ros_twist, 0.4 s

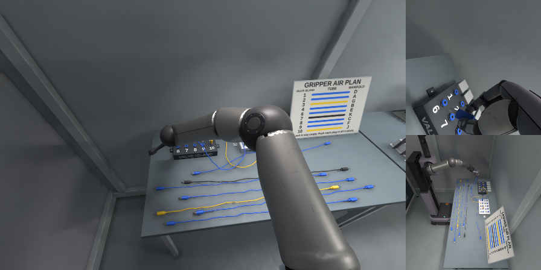R 609 50 149, 14 -16 -98, 98 17 11, 3, tips 13 28 104, 13 50 106, 6 37 55, -8 36 49. Base. Camera 132 -9 677, 69 -7 -72, -11 -99 0

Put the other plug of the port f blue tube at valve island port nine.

twist: {linear: {x: 0.063, y: -0.141, z: 0.006}, angular: {x: -0.66, y: -0.07, z: 0.18}}
gripper: {position: 0.000}
thumb: {thumb_x: 0.002, thumb_y: 0.002, thumb_z: 0.002}
index: {index_x: 0.000, index_y: 0.000, index_z: 0.000}
middle: {middle_x: 0.000, middle_y: 0.000, middle_z: 0.000}
ring: {ring_x: 0.000, ring_y: -0.002, ring_z: 0.002}
cmd_vel: {linear: {x: 0.000, y: 0.001}, angular: {z: 0.000}}
